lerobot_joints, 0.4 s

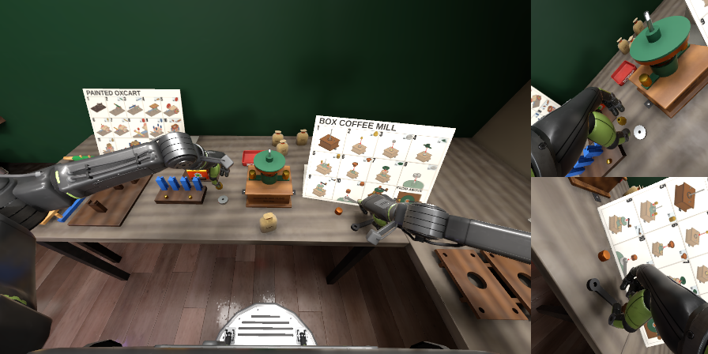R joints 88 81 -117 127 -152 50 -132, 409 -349 29, 10 -30 -95, 94 33 0, 16, tips 18 25 107, 17 68 108, 6 44 74, -10 40 66, -21 39 60. L joints 79 49 -82 114 54 -70 55, 504 151 123, 0 1 -100, -97 25 0, 34, tips 15 -23 124, 23 -73 125, 6 -72 125, -10 -40 65, -21 -39 59. Torso joints 369. Base. Head 0 47. Camera 102 0 558, 69 0 -73, 0 -100 0
{"right_j1.pos": 88.4, "right_j2.pos": 81.4, "right_j3.pos": -116.8, "right_j4.pos": 127.4, "right_j5.pos": -151.8, "right_j6.pos": 49.9, "right_j7.pos": -132.5, "right_grip.pos": 16, "right_thumb_x.pos": 17.5, "right_thumb_y.pos": 25.2, "right_thumb_z.pos": 106.6, "right_index_x.pos": 17.1, "right_index_y.pos": 68.2, "right_index_z.pos": 107.9, "right_middle_x.pos": 6.5, "right_middle_y.pos": 43.6, "right_middle_z.pos": 74.3, "right_ring_x.pos": -10.1, "right_ring_y.pos": 40.2, "right_ring_z.pos": 66.2, "right_little_x.pos": -21.4, "right_little_y.pos": 39.0, "right_little_z.pos": 59.7, "left_j1.pos": 79.4, "left_j2.pos": 49.0, "left_j3.pos": -82.3, "left_j4.pos": 114.0, "left_j5.pos": 53.5, "left_j6.pos": -69.7, "left_j7.pos": 54.8, "left_grip.pos": 35, "left_thumb_x.pos": 15.3, "left_thumb_y.pos": -23.5, "left_thumb_z.pos": 123.7, "left_index_x.pos": 23.4, "left_index_y.pos": -72.7, "left_index_z.pos": 125.5, "left_middle_x.pos": 6.0, "left_middle_y.pos": -71.9, "left_middle_z.pos": 124.7, "left_ring_x.pos": -9.7, "left_ring_y.pos": -40.4, "left_ring_z.pos": 65.4, "left_little_x.pos": -21.0, "left_little_y.pos": -39.1, "left_little_z.pos": 59.1, "t1.pos": 368.7, "forward.pos": 0.0, "left.pos": 0.0, "turn_left.pos": 0.0, "pan.pos": 0.3, "tilt.pos": 46.6}

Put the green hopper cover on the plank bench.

{"right_j1.pos": 88.2, "right_j2.pos": 81.3, "right_j3.pos": -116.9, "right_j4.pos": 127.2, "right_j5.pos": -152.1, "right_j6.pos": 49.7, "right_j7.pos": -132.3, "right_grip.pos": 17, "right_thumb_x.pos": 17.4, "right_thumb_y.pos": 25.8, "right_thumb_z.pos": 107.0, "right_index_x.pos": 17.1, "right_index_y.pos": 68.3, "right_index_z.pos": 108.0, "right_middle_x.pos": 6.5, "right_middle_y.pos": 43.7, "right_middle_z.pos": 74.4, "right_ring_x.pos": -10.1, "right_ring_y.pos": 40.2, "right_ring_z.pos": 66.3, "right_little_x.pos": -21.1, "right_little_y.pos": 39.1, "right_little_z.pos": 59.7, "left_j1.pos": 89.1, "left_j2.pos": 38.2, "left_j3.pos": -77.4, "left_j4.pos": 109.4, "left_j5.pos": 60.1, "left_j6.pos": -84.4, "left_j7.pos": 61.8, "left_grip.pos": 25, "left_thumb_x.pos": 15.3, "left_thumb_y.pos": -26.7, "left_thumb_z.pos": 123.6, "left_index_x.pos": 23.4, "left_index_y.pos": -68.4, "left_index_z.pos": 124.8, "left_middle_x.pos": 6.0, "left_middle_y.pos": -69.8, "left_middle_z.pos": 124.5, "left_ring_x.pos": -9.8, "left_ring_y.pos": -40.4, "left_ring_z.pos": 65.3, "left_little_x.pos": -20.9, "left_little_y.pos": -39.1, "left_little_z.pos": 58.6, "t1.pos": 370.0, "forward.pos": -0.1, "left.pos": 0.1, "turn_left.pos": 0.0, "pan.pos": 0.2, "tilt.pos": 46.6}
